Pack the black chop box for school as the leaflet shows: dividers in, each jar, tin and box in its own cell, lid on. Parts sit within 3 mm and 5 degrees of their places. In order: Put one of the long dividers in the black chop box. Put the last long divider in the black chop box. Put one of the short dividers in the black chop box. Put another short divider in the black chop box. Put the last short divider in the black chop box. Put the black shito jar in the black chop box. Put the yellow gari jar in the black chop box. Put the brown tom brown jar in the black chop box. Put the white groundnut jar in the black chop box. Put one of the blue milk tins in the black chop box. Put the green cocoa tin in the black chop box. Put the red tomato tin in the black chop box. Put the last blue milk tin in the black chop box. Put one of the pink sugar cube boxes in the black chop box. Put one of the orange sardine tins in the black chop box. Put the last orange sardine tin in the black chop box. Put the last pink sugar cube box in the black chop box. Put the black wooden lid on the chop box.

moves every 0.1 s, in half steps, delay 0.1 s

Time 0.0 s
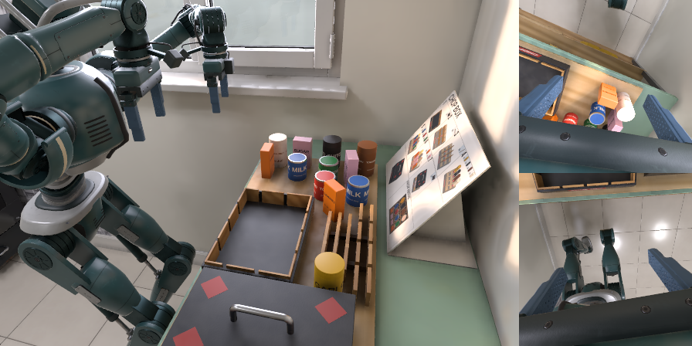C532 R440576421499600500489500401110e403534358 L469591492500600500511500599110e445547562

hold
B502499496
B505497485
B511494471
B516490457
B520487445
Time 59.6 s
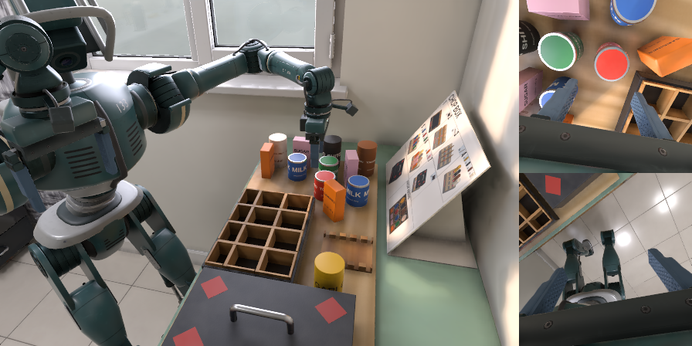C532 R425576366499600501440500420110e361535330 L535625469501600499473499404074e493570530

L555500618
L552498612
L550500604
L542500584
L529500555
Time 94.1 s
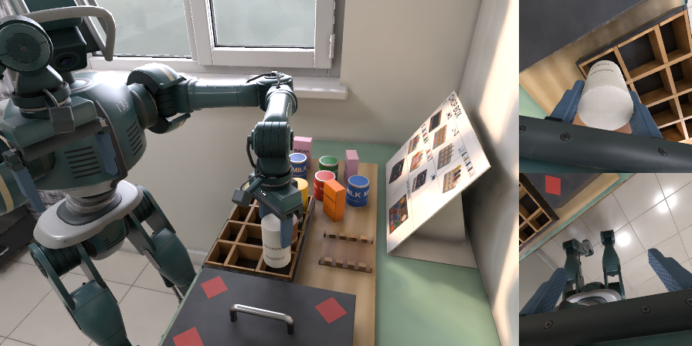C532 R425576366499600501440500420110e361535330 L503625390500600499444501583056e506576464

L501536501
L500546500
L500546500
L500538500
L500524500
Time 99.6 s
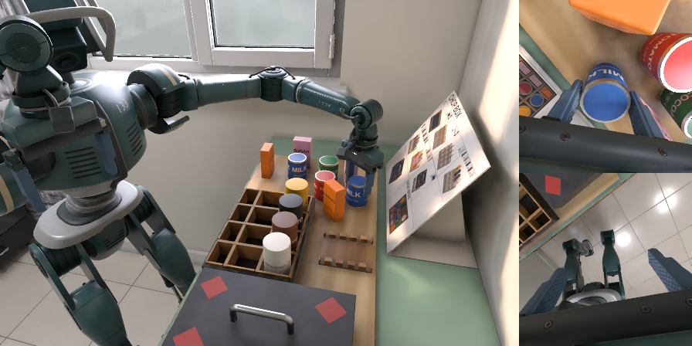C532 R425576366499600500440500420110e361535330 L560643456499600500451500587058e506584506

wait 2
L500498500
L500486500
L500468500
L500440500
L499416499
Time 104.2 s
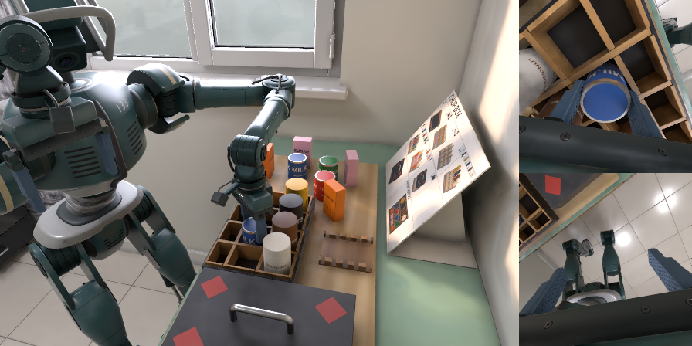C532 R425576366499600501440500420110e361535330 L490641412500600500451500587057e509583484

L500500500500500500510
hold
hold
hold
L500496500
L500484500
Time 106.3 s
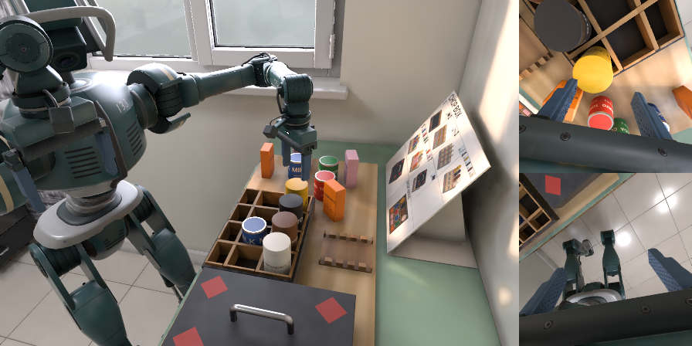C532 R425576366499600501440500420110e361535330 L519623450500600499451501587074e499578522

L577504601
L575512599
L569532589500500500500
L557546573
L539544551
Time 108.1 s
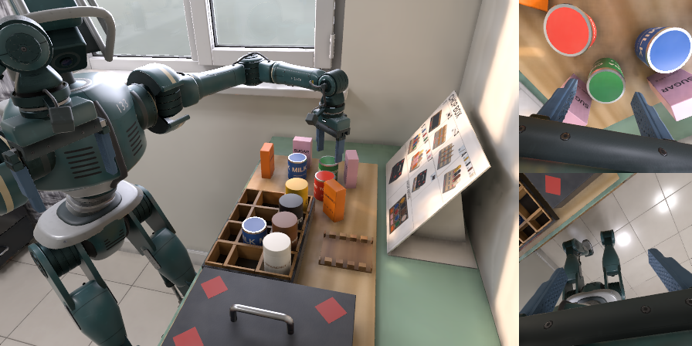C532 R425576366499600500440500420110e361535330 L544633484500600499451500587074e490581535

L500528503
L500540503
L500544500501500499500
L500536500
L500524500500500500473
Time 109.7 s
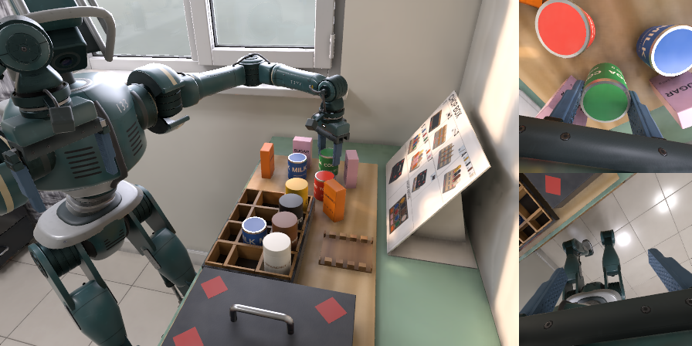C532 R425576366499600500440500420110e361535330 L544631484500600500451500587057e490581535

L484398474e510480485
L468412451e516480479
L452432427e521482472
L438462407e525488466
L433484396e529486457
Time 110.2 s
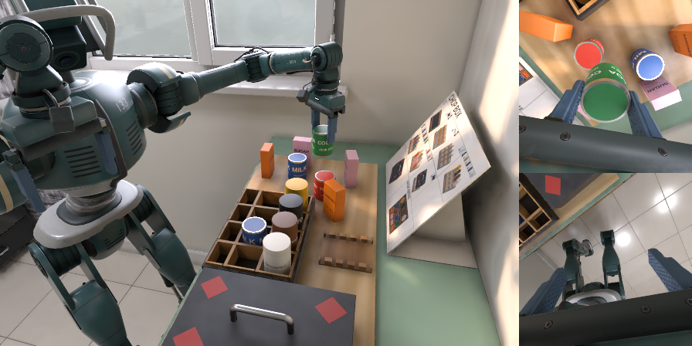C532 R425576366499600500440500420110e361534330 L536612472500600500451500587057e493577531

L430498393e532488449
L428500393
L428500393
L429500394
L429500391
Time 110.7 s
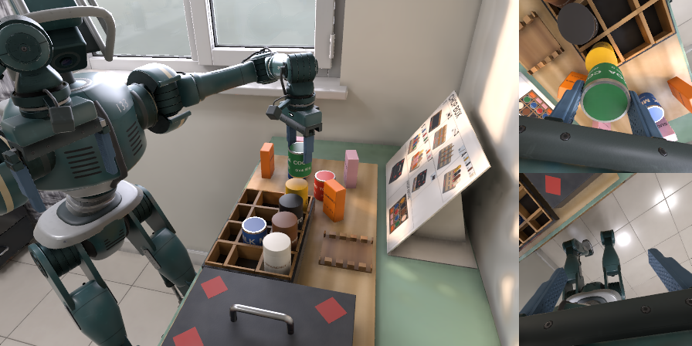C532 R425576366499600500440500420110e361535330 L518611443500600500451500587057e502574516

L429500391
L429500394e521484402
L430500395e514484400
L429500394e506482391
L430504395
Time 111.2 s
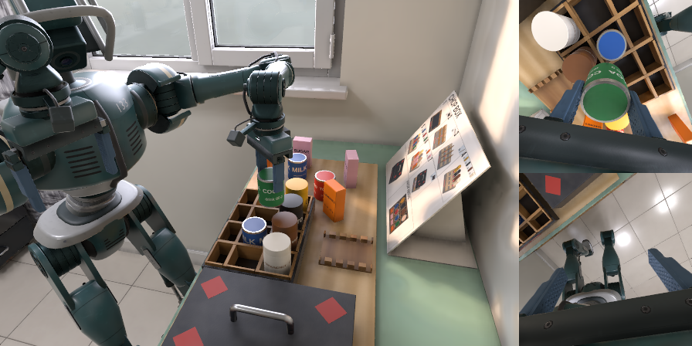C532 R425576366499600500440500420110e361534330 L499611415500600500451500587057e508571490

L438516407
L450534426
L469560452
L483574475
L493564490
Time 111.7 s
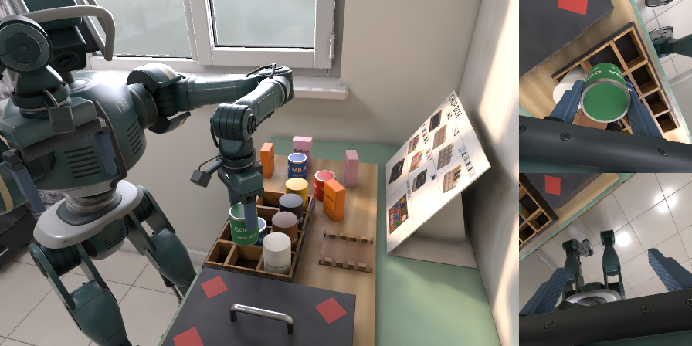C532 R425576366499600500440500420110e361534330 L486620395500600500451500587057e507572467

L499542499
L500520500
hold
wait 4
L501498501
hold
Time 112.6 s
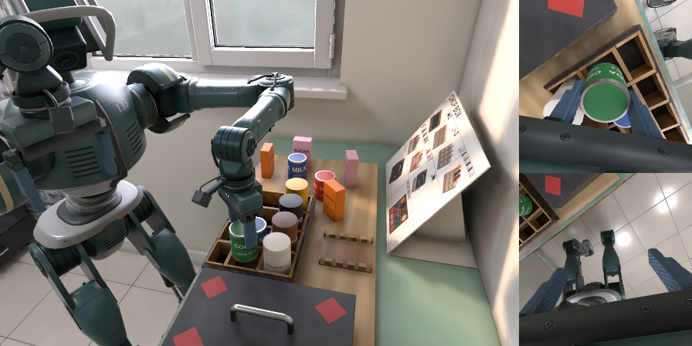C532 R425576366499600501440500420110e361534330 L485628394500600499451500587057e507577466

hold
hold
L499510501
L499520501
L500536500501500499500
L500546500
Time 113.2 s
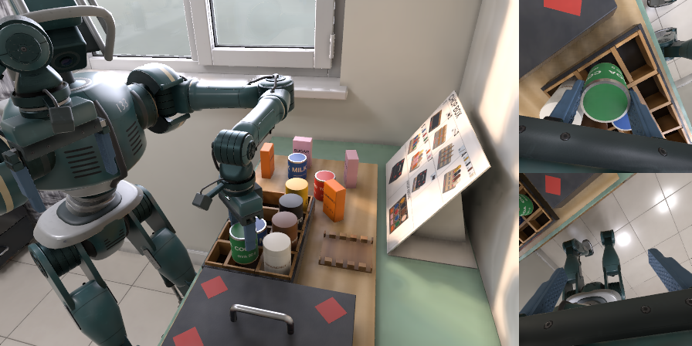C532 R425576366499600501440500420110e361534330 L485631395500600499451501587057e507578466

L499546499
L500536500
L500526500
L500514500
L500506500
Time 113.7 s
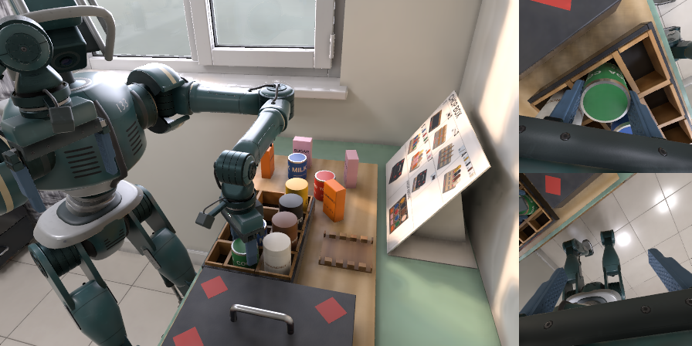C532 R425576366499600500440500420110e361534330 L485641395500600500451500587057e507583466

hold
hold
L500502500500500500510
hold
hold
hold
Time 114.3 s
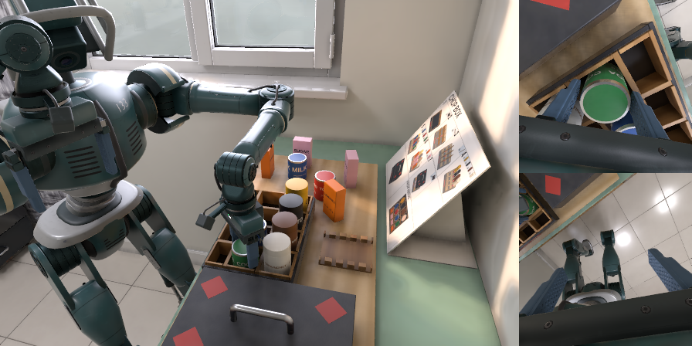C532 R425576366499600500440500420110e361534330 L485642395500600500451500587067e507584466

L500492500
L500480500
L500456500
L500432500
L501424501500500500507
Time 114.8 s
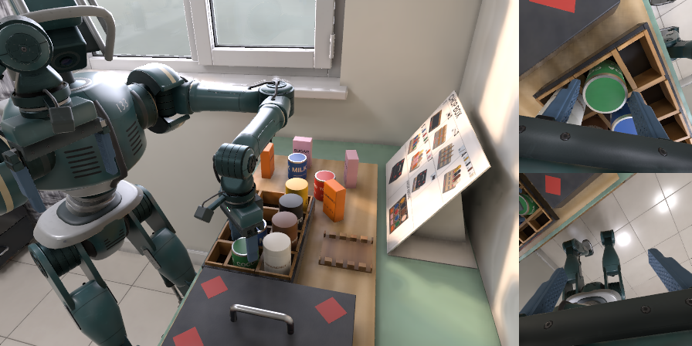C532 R425576366499600501440500420110e361534330 L485635395501600500451500587067e507581466

L503434503
L512456516
L526476534500498500500
L545492557e510494567
L562500576500498500500e509498590
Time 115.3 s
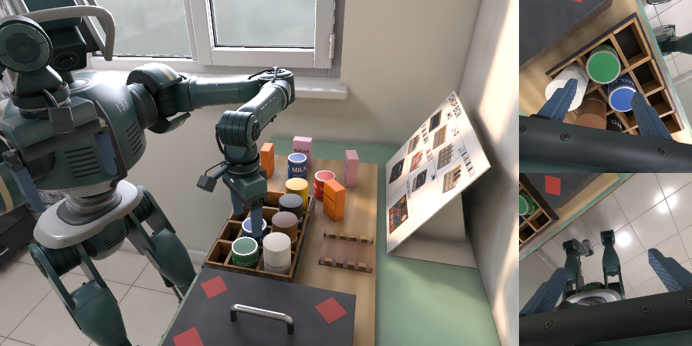C532 R425576366499600501440500420110e361535330 L489622400501600500450501587074e507575470

L573502591500496500500e505504602
L574502595e497506606
L574500598500496500500
L575500599501496501500
L578500599501496501500
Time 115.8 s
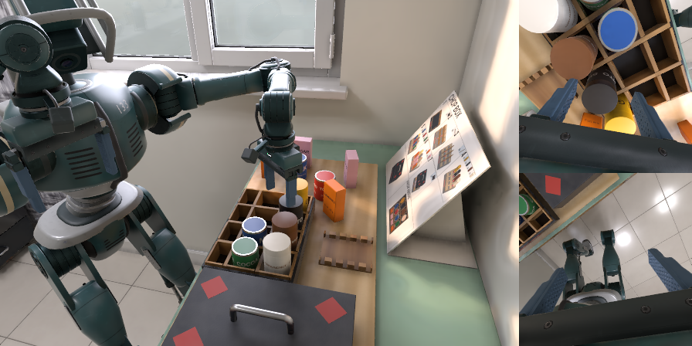C532 R425576366499600501440500420110e361535330 L508622424500600499448501585074e508576496

L577500598500496500500
L577500598500496500500
L577500598
L573504593501496499500e474502554
L566510586501496499500e477500543
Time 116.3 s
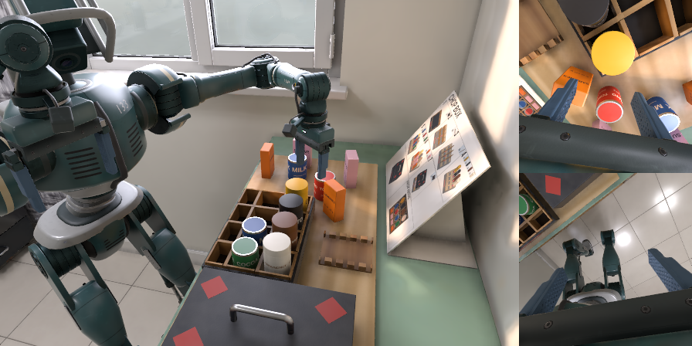C532 R425576366499600501440500420110e361535330 L529623451499600499445501584074e501578517

L551518567e483502529
L535526544
L519522523
L508512509500498500500
hold
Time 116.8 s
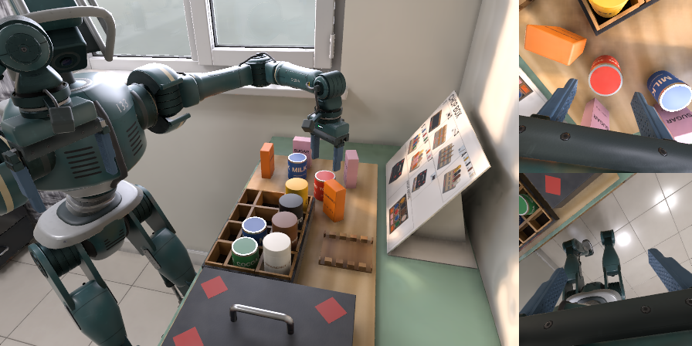C532 R425576366499600501440500420110e361535330 L539627464500600499444500583074e497579525

hold
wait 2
L500510500501500499500
L500524500
L500542500
L500556500
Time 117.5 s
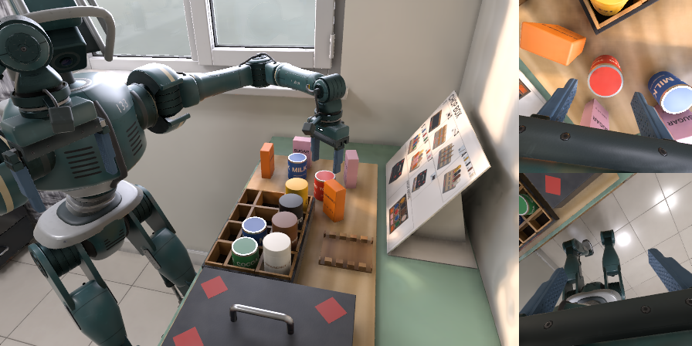C532 R425576366499600500440500420110e361535330 L539630464500600500443500582074e497580525

L500554500
L499546499
L500532500
L500518500500500500473
L500508500
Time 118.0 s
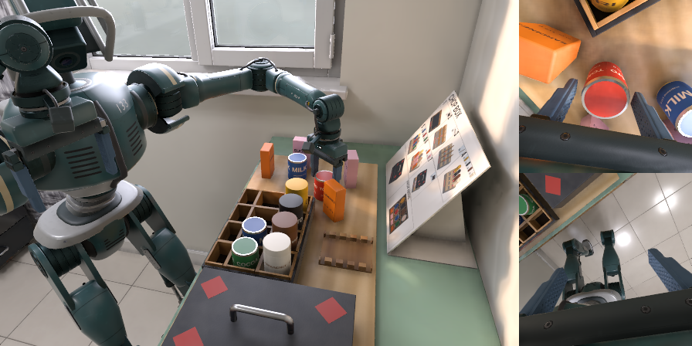C532 R425576366499600500440500420110e361535330 L539642464500600500443500582074e497583525

hold
hold
hold
hold
L500498500
L500486500
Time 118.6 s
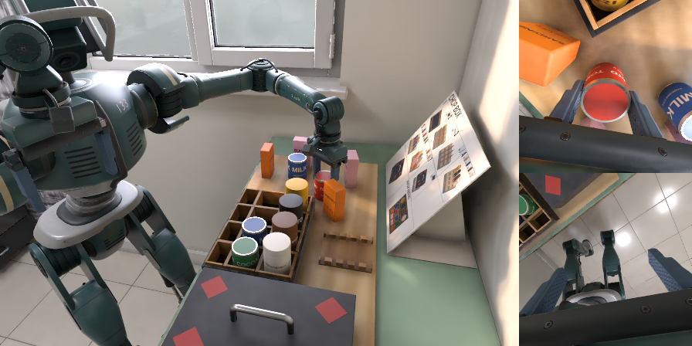C532 R425576366499600500440500420110e361535330 L539643464500600500443500582057e497583525

L500470500
L500442500
L499416499
L492400494
L481398485500502500500
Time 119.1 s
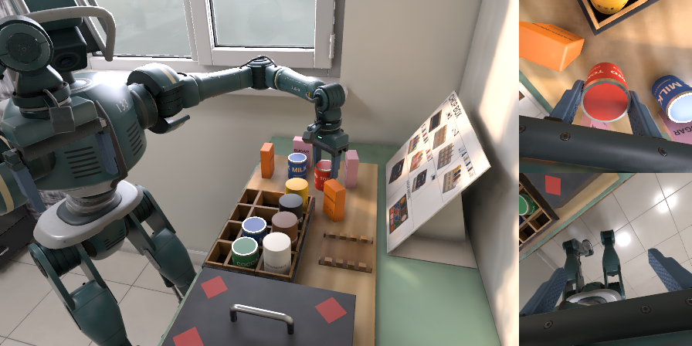C532 R425576366499600500440500420110e361535330 L539632464500600500443500582057e497581525

L460404469e508470485
L440418452500504500500
L420444438500506500500
L408470427500506503500
L404488423500506503500
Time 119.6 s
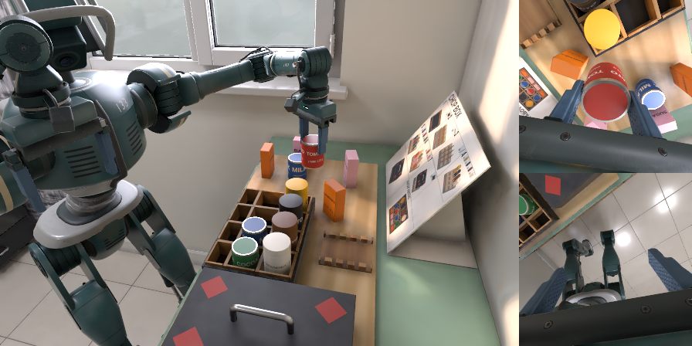C532 R425576366499600500440500420110e361534330 L526610454501600500446501584057e499575521

L404498423499506501500
L407504426e519482447
L413508433500504500500e519486441
L433528445500504500500e516498450
L453552461499504501500
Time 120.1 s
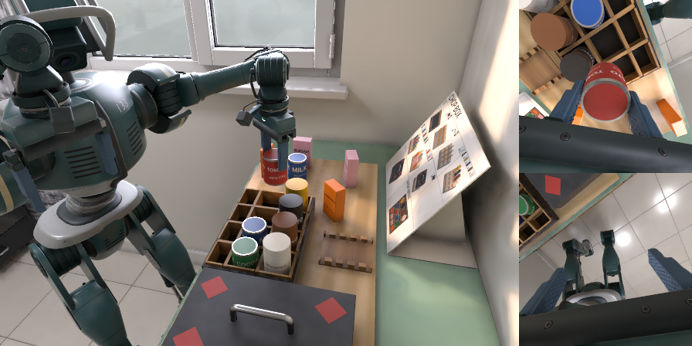C532 R425576366499600500440500420110e361535330 L502609434500600500450500586057e505571507

L474572481
L490578493
L499564499
L500540500
L500518500
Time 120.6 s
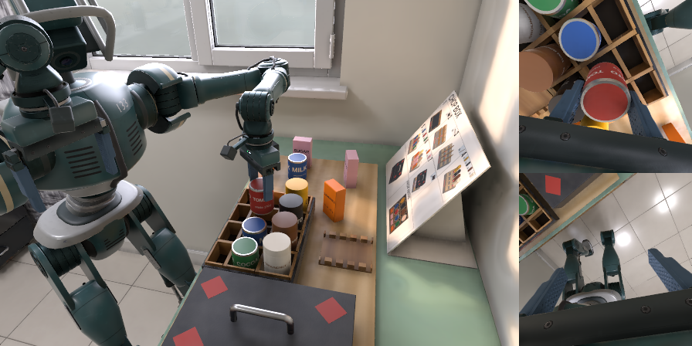C532 R425576366499600500440500420110e361534330 L495627429500600499451501587057e507578503

hold
hold
L501506501501500499500
L501518501
L499536501
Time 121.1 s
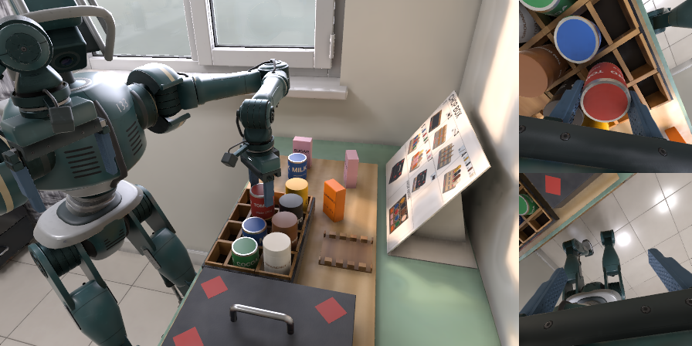C532 R425576366499600500440500420110e361535330 L495630429500600500451500587057e507579503

L499546501
L500544500
L500536500
L500526500
L500516500
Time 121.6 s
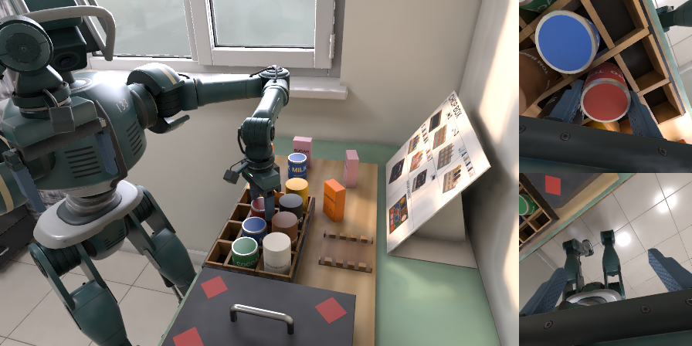C532 R425576366499600501440500420110e361535330 L495640429500600500451500587057e507583503

hold
hold
hold
L500502500500498500510
hold
hold
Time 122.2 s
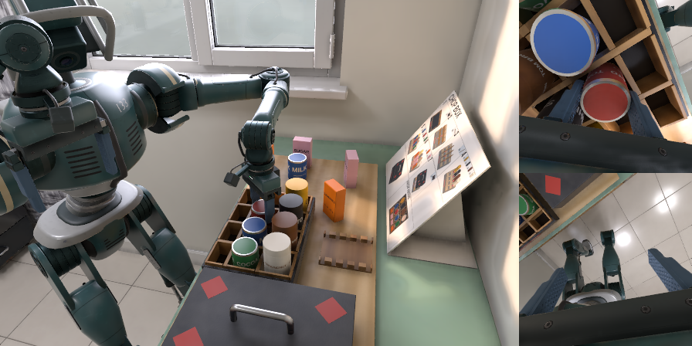C532 R425576366499600500440500420110e361535330 L495641429500600500451500587062e507584503

hold
L500492500
L500480500
L500456500e501476501
L500430500
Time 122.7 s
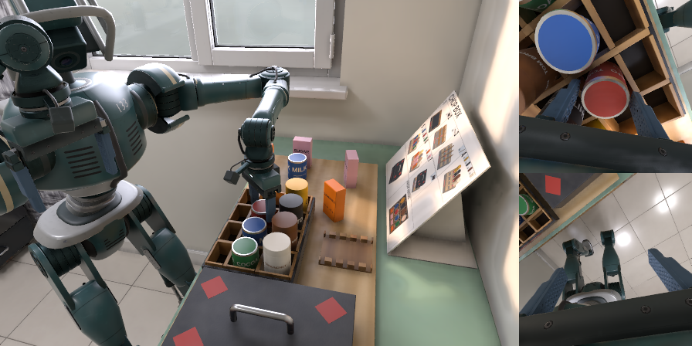C532 R425576366499600500440500420110e361535330 L495639429500600500451500587067e507583503

L503418506500500500507
L506424516
L516444537
L527470562
L539488586
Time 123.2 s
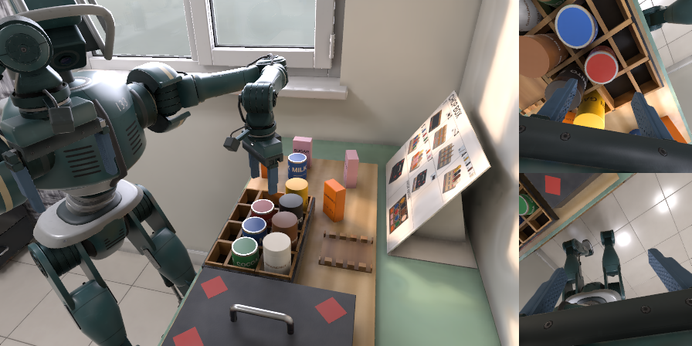C532 R425576366499600501440500420110e361534330 L498621435500600500451501587074e505576507

L546498605
L550500612
L549500615
L549504615
L549510615
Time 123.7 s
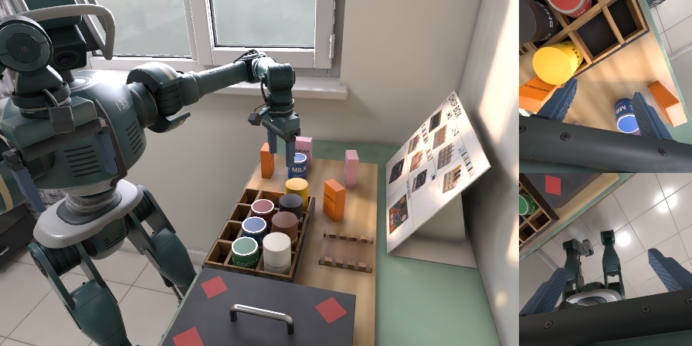C532 R425576366499600501440500420110e361534330 L511620466500600500451500587074e488579536

L548526608
L544548598e443510547
L534556578e458510534
L522546553e474506522
L512528530e487502512
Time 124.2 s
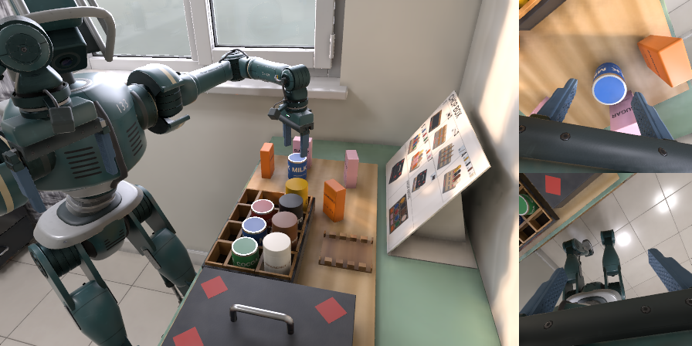C532 R425576366499600501440500420110e361535330 L521630489500600500451500587074e476581547

L504512510e497500506
L501502501500500500500e500500500
Le501500499
hold
L500506497
L501520499
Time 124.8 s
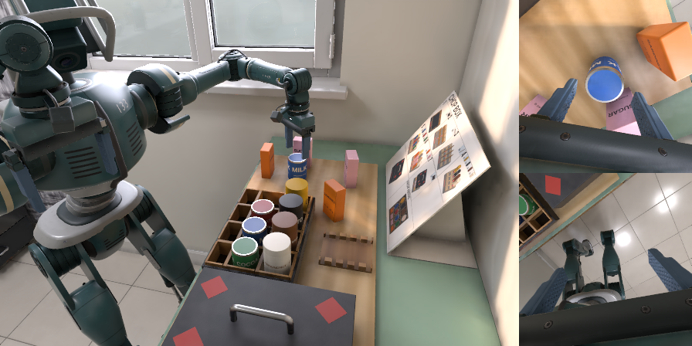C532 R425576366499600500440500420110e361535330 L522633491500600500451500587074e474581548

L500534500
L500544500
L500542500
L500530500
L500516500500500500473
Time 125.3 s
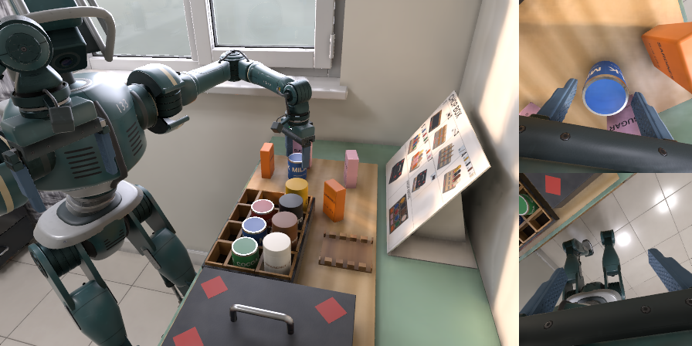C532 R425576366499600500440500420110e361535330 L522641491500600500451500587074e475581548

hold
hold
hold
hold
hold
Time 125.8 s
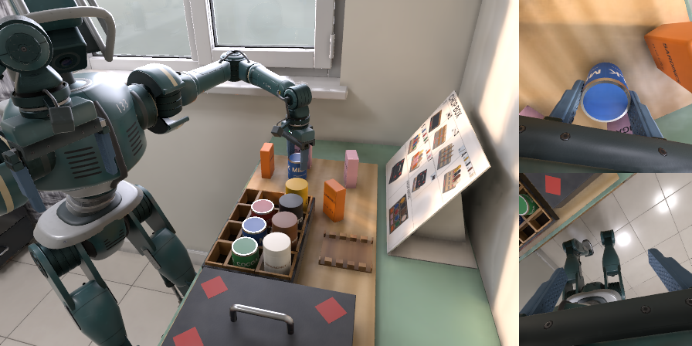C532 R425576366499600500440500420110e361535330 L522643491500600500451500587057e475581548

L497494494
L491482484
L482460465
L472436444
L463428422
